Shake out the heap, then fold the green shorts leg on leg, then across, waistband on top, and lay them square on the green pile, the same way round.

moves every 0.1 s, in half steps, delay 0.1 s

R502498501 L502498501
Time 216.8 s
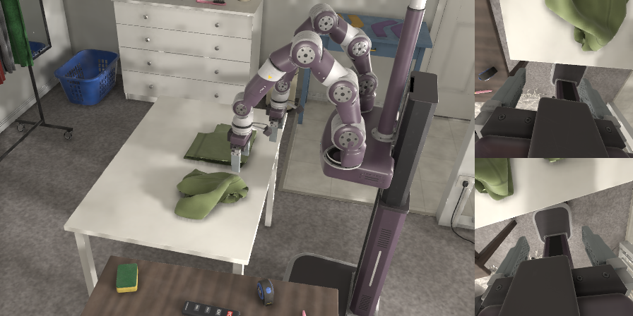C536 R547761654501600500531499595094e578641657 L510748586501600500531500595094e554637579

R497498497500496500500 L501498498
R493500491500490500497 L499498493501500503500
R486500483500480500500 L496498485502502505500
R480502476499472502500 L494496478503502508500
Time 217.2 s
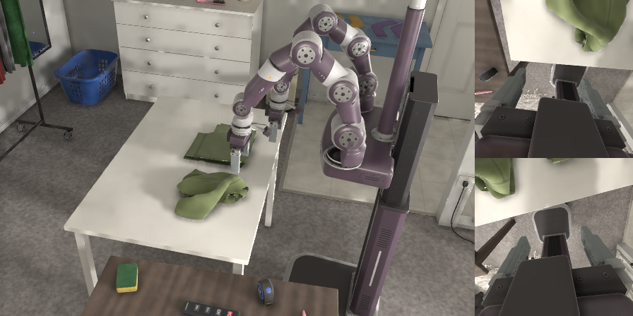C536 R546761653501600500526499597091e578642657 L510747585500600500532500595094e554636579

R474502474499468502500 L493496475503502508500
R474504474500468500495 L491496475502502510500
R474506474500468500500 L491496475501502509500
R474510474499468502500 L491494475501502507500
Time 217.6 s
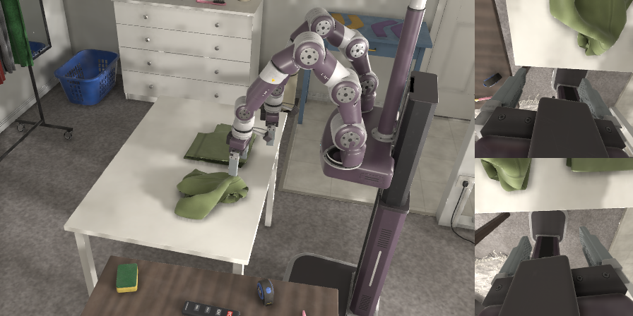C536 R541762647501600501503499600086e575644654 L508747579493600503533500594094e556636576

R473510476499466502500 L491494475503504508500
R475510476499466502496 L489496474503504508500
R477512477499468502500 L491496475503502508500
R477514477499468502500 L491494475502502510500
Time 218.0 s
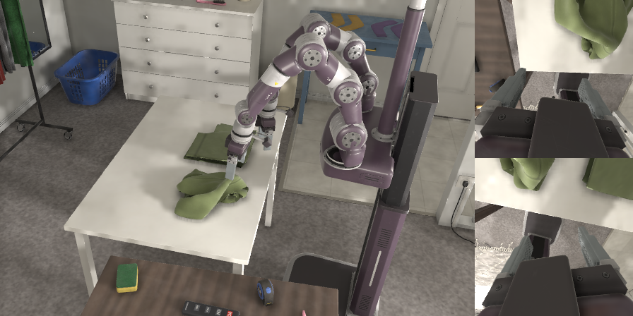C536 R535765642501600500479500598082e571648651 L505747574489599505536499593094e556635572

R478514480500468500500 L491494475502502510500
R478514480500468500496 L491496475501502507500
R478514480499468502500 L489496474501502507500
R478516480499466502497 L490496472503502508500
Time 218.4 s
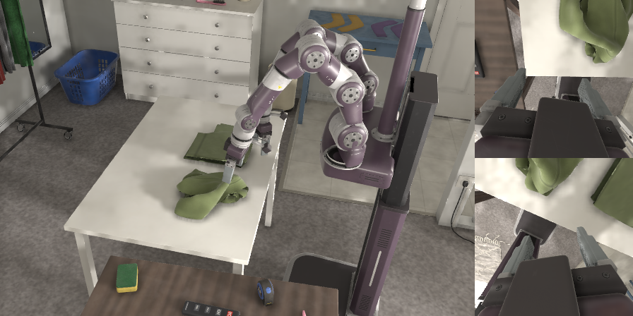C536 R530768637501600500456500590078e567652648 L503746568483598507537500593094e557635569

R479518482499468502500 L489494474503502508500
R479518482499468502500 L489494474502502510500
R479518482499468502500 L489494474502504510500
R479518482500466500495 L489494474503504512500
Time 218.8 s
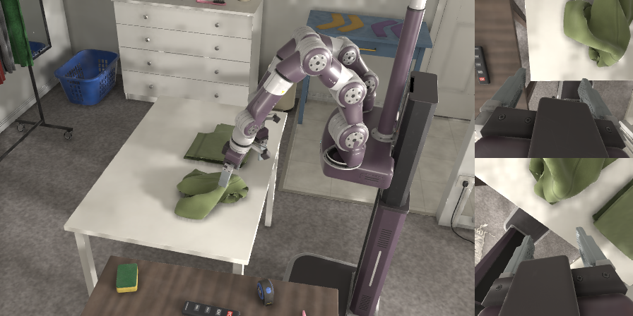C536 R525772633500600500436500577075e564657645 L500745562477597510539500592094e558636566

R481522483500466500500 L487492475507504514500
R480526485499468502500 L485494474506506516500
R482528486499468502500 L485494474506506516500
R482530486499468502495 L483492473506506516500
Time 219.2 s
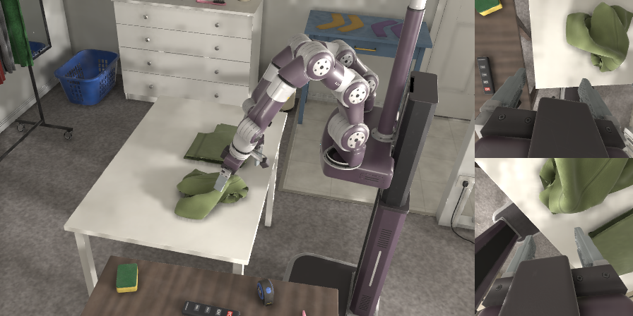C536 R520778629500600500420500559070e560663642 L497745557468594515542500591094e559637562

R482534486499468502500 L482492475506506516500
R481536488500468500500 L482492475506506516500
R485530489500472500500 L486492477505504513500
R488524493499478502500 L488494482504504511500
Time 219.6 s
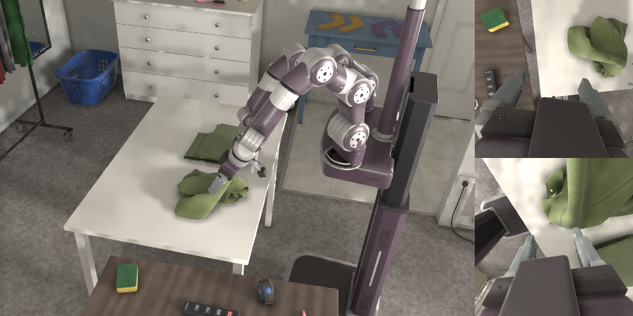C536 R516785626501600500408501539065e557671640 L493743551459589521546500589094e560640558

R495514496499486502500 L493496491503502508500
hold
hold
L504496502
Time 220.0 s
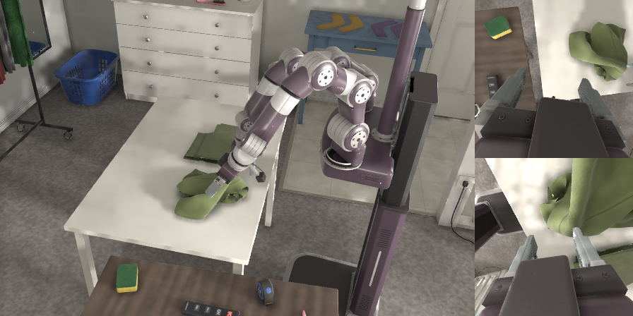C536 R515788625501600500405501531065e555675639 L491743549456586524547500588094e560642556

hold
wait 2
L506496502
R503496503
hold
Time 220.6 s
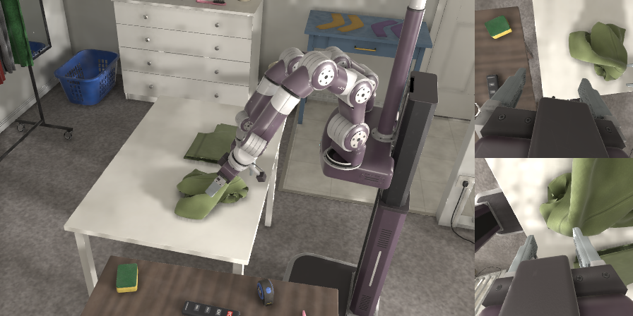C536 R515788625501600500405501531065e555675639 L492743549456586523547500588094e560642556

R504498502
hold
R502500501
R502508501
R502520501
